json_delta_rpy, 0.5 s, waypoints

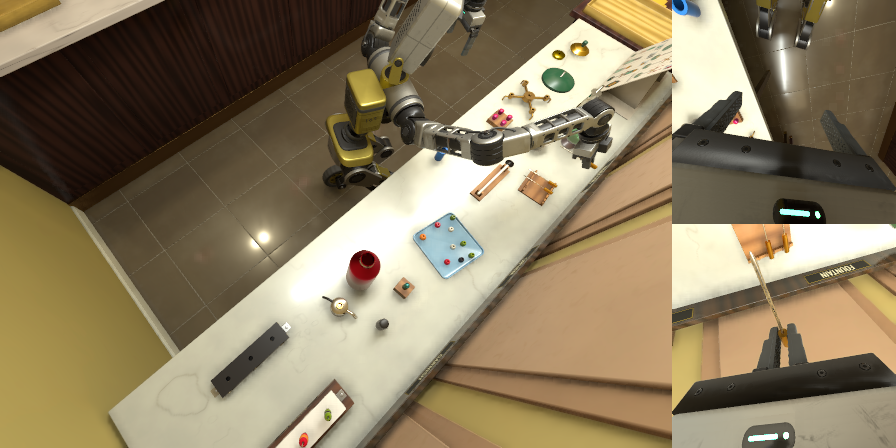R 490 -542 1080, 43 -33 -84, 82 53 21, 11. L 278 27 1124, 0 0 -100, 0 100 0, 110. Base. Camera -476 -832 1905, 14 35 -92, 96 -29 4

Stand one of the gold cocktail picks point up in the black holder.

{"right": {"position": {"x": -0.2, "y": 0.2, "z": 17.8}, "rotation": {"roll": -0.3, "pitch": 0.1, "yaw": 0.0}, "grip": 0.00}, "left": {"position": {"x": -0.3, "y": -0.1, "z": 0.1}}, "base": {"forward": -0.3, "left": 0.1, "turn_left": 0.0}}
